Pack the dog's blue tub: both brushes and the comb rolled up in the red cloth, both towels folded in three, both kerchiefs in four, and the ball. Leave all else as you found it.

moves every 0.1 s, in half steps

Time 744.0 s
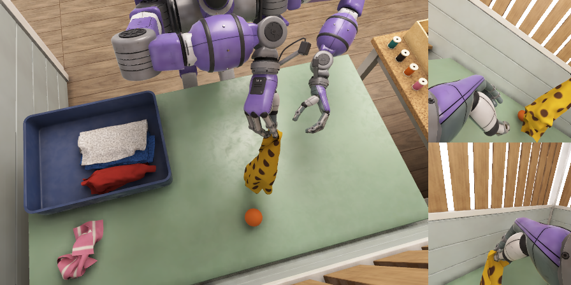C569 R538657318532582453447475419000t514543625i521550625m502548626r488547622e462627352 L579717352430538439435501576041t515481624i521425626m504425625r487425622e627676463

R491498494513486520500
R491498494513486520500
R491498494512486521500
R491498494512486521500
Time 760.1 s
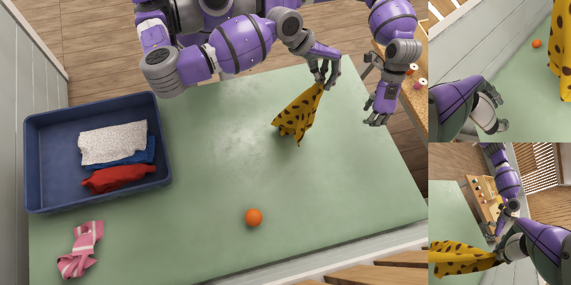C569 R578668358524583449593496537000t511545624i521548625m502550627r488547622e476638348 L632712357503600502513498599032t515476624i521430625m504429625r487429622e629665453

R493548497503478501500
R492548498504482499500e482536483
R488548496506488501500
R485546496507492503500
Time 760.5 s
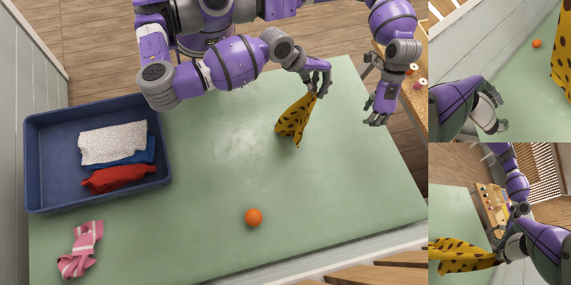C569 R576678358529584455588495547000t511545624i521547625m501550627r488547622e472646344 L632712357503600502513498599032t515476624i521430625m504429625r487429622e629665453

R481544493507494503500
R476542492506494501500
R471540493506494501500
R471536493505496504500 L500500500
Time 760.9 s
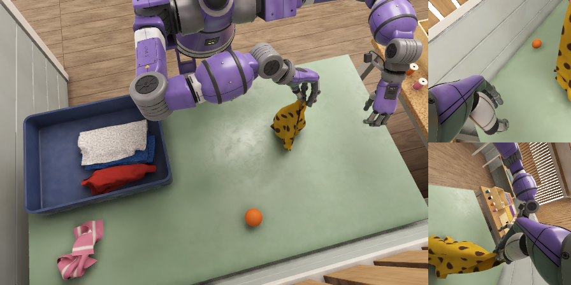C569 R570687356530587460586494551000t511545624i521547625m501550627r488547622e466654342 L632712357503600502513498599032t515476624i521430625m504429625r487429622e629665453

R469536494505496504500
R467536491506496501500
R466534492506496501500
R466534492505498504500e464516497
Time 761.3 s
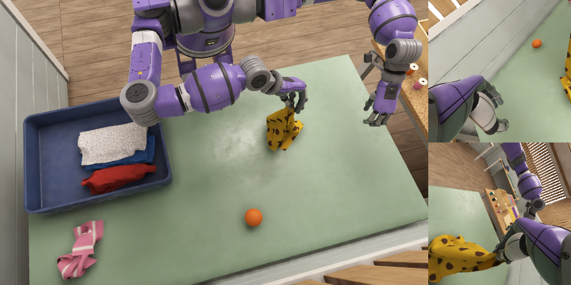C569 R563695355530588464585493553000t511545624i521547625m501550627r488547622e459660340 L632712357503600502513498599032t515476624i521430625m504429625r487429622e629665453

R466534492505498504500
R466532492506498501500
R466534492506498501500
R467536491507498503500
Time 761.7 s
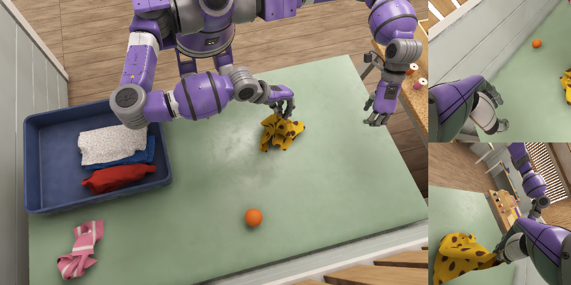C569 R556701354529590467584492553000t511545624i521547625m501550627r488547622e451664340 L632712357503600502513498599032t515476624i521430625m504429625r487429622e629665453

R467536491508500502500
R468534492507500500500
R468536492506500501500
R468536492506500501500
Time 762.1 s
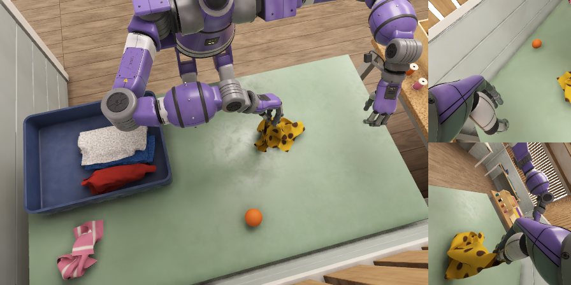C569 R548710352529592472584490553000t511545624i521547625m501550627r488547622e443670341 L632712357503600502513498599032t515476624i521430625m504429625r487429622e629665453

R468536492507500500500
R468536492507500500500e468518510
R467536491507500500500e466516511
R468534492507500500500
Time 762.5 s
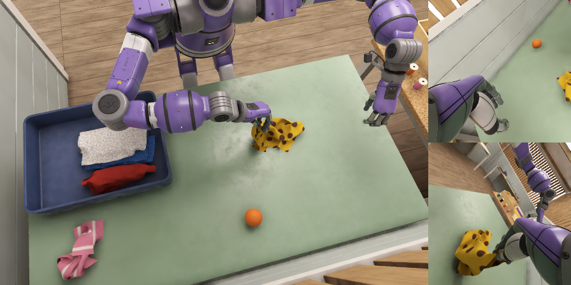C569 R542717350529593476584487552000t511545624i521547625m501550627r488547622e435675343 L632712357503600502513498599032t515476624i521430625m504429625r487429622e629665453

R467534494508500502500
R466536492508502502500
R464534490507502500500
R466532492507500500500
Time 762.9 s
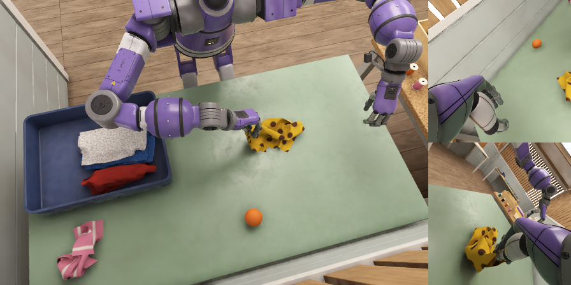C569 R534726349529594482585484551000t511545625i521547625m501550627r488547622e428680347 L632712357503600502513498599032t515476624i521430625m504429625r487429622e629665453

R466534492507500500500
R466534492507502500500
R464532490508502502500
R464530490508502502500
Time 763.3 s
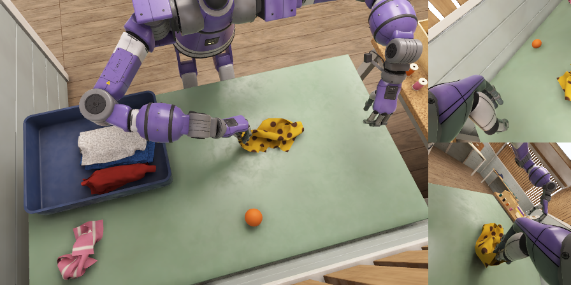C569 R526733347528595487585481549000t511545625i521547625m501550627r488547622e422684351 L632712357503600502513498599032t515476624i521430625m504429625r487429622e629665453

R463532491510502500500
R463530491509502499500e472508519
R462530490509502499500
R462530490510502500500
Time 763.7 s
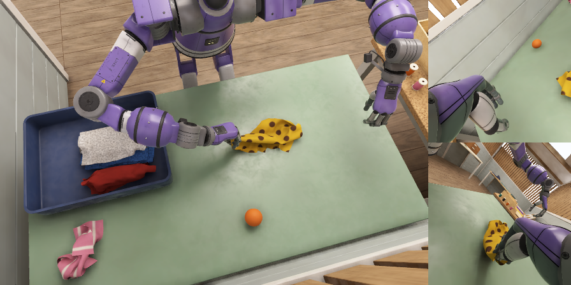C569 R518740345529595493586477546000t511545625i521547625m501550627r488547622e416686355 L632712357503600502513498599032t515476624i521430625m504429625r487429622e629665453

R461530492511502502500
R460528491510504500500
R460528491512504499500
R460528491512504499500
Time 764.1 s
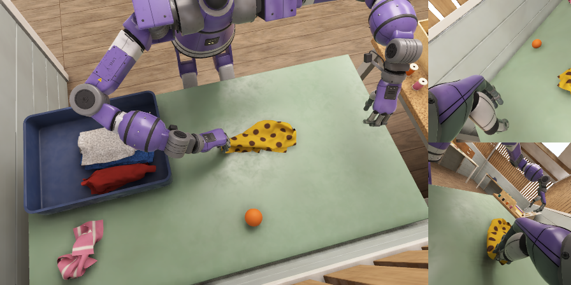C569 R509746344529596501587474542000t511545625i521547625m501550627r488547622e411690360 L632712357503600502513498599032t515476624i521430625m504429625r487429622e629665453

R461526488512504499500
R459526489513506501500
R460526491513506501500
R463524491512504499500
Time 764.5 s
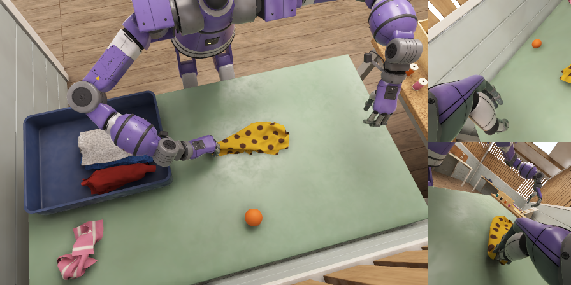C569 R500751342529595508588470536000t511545625i521548625m501550627r488547622e407692364 L632712357503600502513498599032t515476624i521430625m504429625r487429622e629665453

R477514494507502500500
R492504498
hold
hold
hold
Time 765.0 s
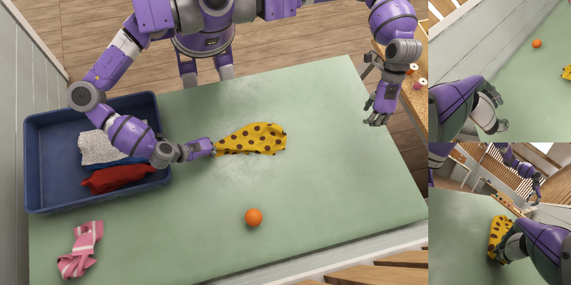C569 R498752342529595510589469535000t511545625i521548625m501550627r488547622e406693365 L632712357503600502513498599032t515476624i521430625m504429625r487429622e629665453

L467510494498498501500t500499500i500501500r500501500
L434520484498496501500t501491498i500505499m500502499
L421526483498496501500t500498500i500501500m500501500
L421528483499496503500t501491498i500505499m500503500
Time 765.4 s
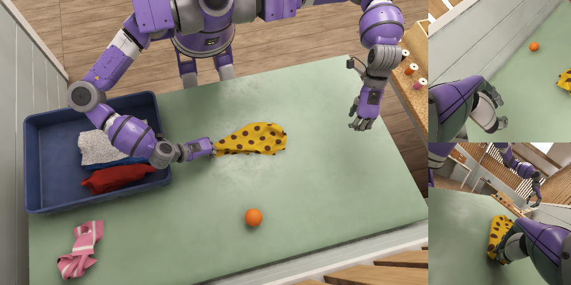C569 R498752342529595510589469535000t511545625i521548625m501550627r488547622e406693365 L619716354502600501510499600025t515472623i521432625m504431625r487430622e630668452

L426530483499494503500t499504501i500498501m500500501
L426532483498494501500
L424534484498496501500
L425534486498496501500
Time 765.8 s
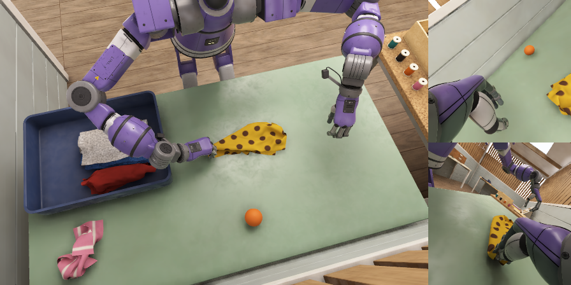C569 R498752342529595510589469535000t511545625i521548625m501550627r488547622e406693365 L602724351501600500506500600029t515475624i521431626m504431625r487430622e630677446

L425538486498496501500
L428538486500496500500
L428540486501496502500
L429542488500496500500e480556456
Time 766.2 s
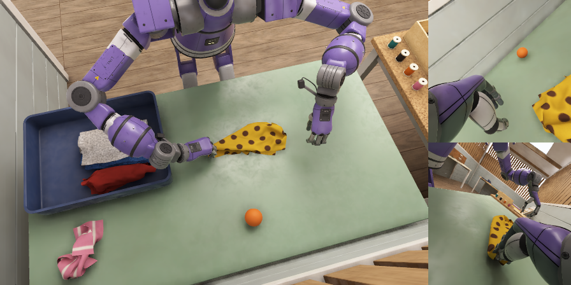C569 R498752342529595510589469535000t511545625i521548625m501550627r488547622e406692365 L587732348500600500502500600029t515475624i521431626m504431625r487430622e627691437

L427546489500496500500
L430546489500496500500
L434550492500496500500
L438548494500496500500
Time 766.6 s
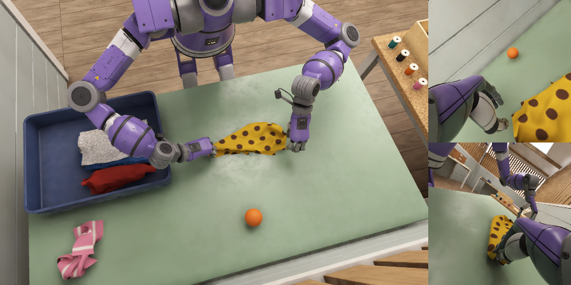C569 R498753342529595510589469535000t511545625i521548625m501550627r488547622e406692365 L572743346500600500499500600029t515475624i521431626m504431625r487430622e621704428

L463528496
L487510499
L500502500
hold
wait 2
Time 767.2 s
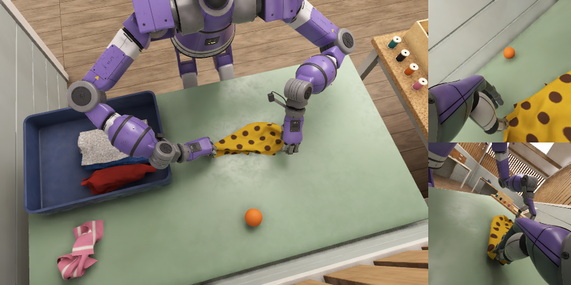C569 R498752342529595510589469535000t511545625i521548625m501550627r488547622e406692365 L568745345500600500499500600029t515475624i521431626m504431625r487430622e618709426

L501512509
L501524519
L501528519
L500528514
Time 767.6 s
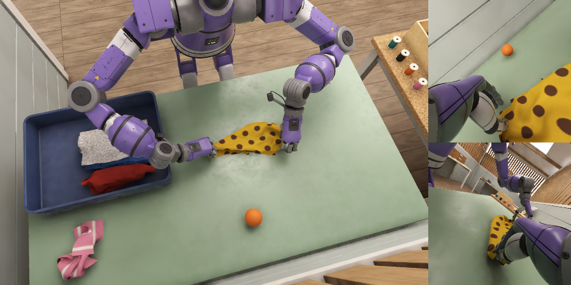C569 R498752342529595510589469535000t511545625i521548625m501550627r488547622e406692365 L569749348500600500499500600029t515475624i521431626m504431625r487430622e618709429

L500526507
L501522504
L499518503
L498518501
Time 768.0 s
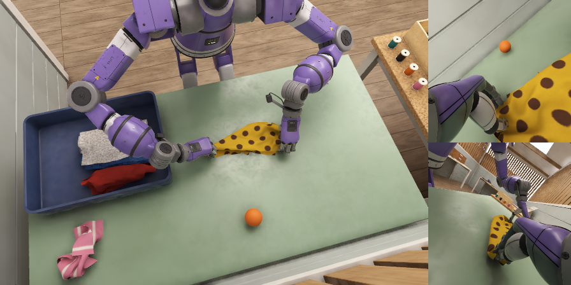C569 R498752342529595510589469535000t511545625i521548625m501550627r488547622e406692365 L569754349500600500499500600029t515475624i521431626m504431625r487430622e618710431

L500512500
hold
hold
L500500500
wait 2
Lt500496500i500506500m500505500r500505500
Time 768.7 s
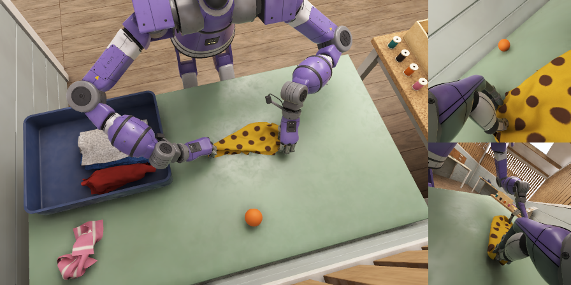C569 R498752342529595510589469535000t511545625i521548625m501550627r488547622e406692365 L569756349500600500499500600029t515475624i521431626m504431625r487430622e617711432

hold
Li500507500m500505500r500505500
Lt500496501i500507500m500505500r500505500
Li500507500m500505500r500505500
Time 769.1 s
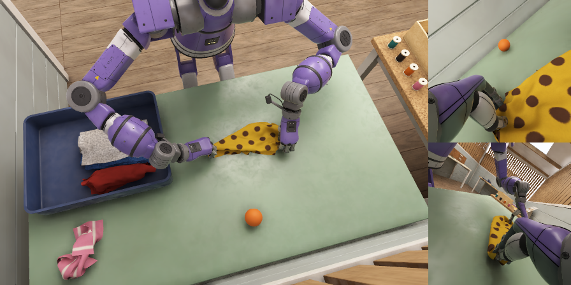C569 R498752342529595510589469535000t511545625i521548625m501550627r488547622e406692365 L569756349500600500499500600016t515470625i521440626m504438625r487438622e617711432

Lt500496500i500507499m500505500r500505500
Lt500493500i500507500m500505500r500505500
Li500506500m500505500r500505500
Lt500494500i500507499m500506500r500505500
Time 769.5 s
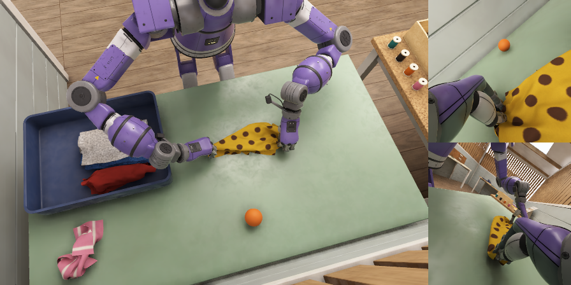C569 R498752342529595510589469535000t511545625i521548625m501550627r488547622e406692365 L568756349500600500499500600003t515464625i521447626m504444626r487444622e617711432

Lt500493499i500507498m500506500r500505500
Lt500493499m500506499r500506500
Lt500494499m500507499r500506500
Lt501489497i499506498m501503498r500505500
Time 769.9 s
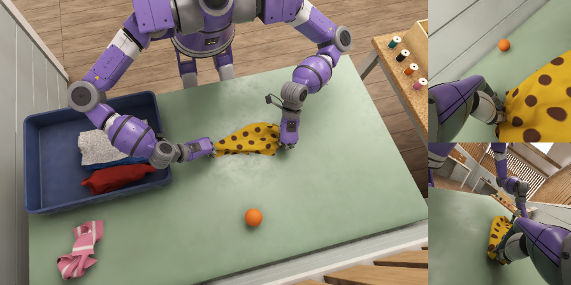C569 R498752342529595510589469535000t511545625i521548625m501550627r488547622e406692365 L568756349500600500499500600000t515464626i521449626m503449626r487451622e617711432

Lt502479493i499512496m501505497
Lt503470487i498517492m501508495
Lt503469486i498518492
hold
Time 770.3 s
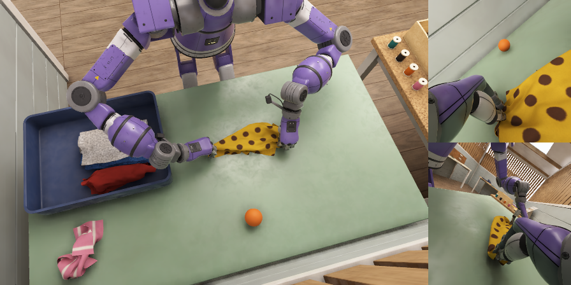C569 R498752342529595510589469535000t511545625i521548625m501550627r488547622e406692365 L568756349500600500499500600000t514461625i521449626m504450625r487453622e617711432

Lt504471487
hold
L501502497
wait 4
L502500499
hold
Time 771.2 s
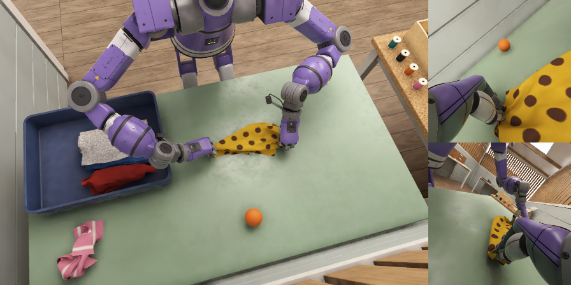C569 R498752342529595510589469535000t511545625i521548625m501550627r488547622e406692365 L569756349500600500499500600000t513461625i520449626m503450625r487453622e617711431

hold
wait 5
L498484504500502500500
L496468508500506500500
L494462509500508500500
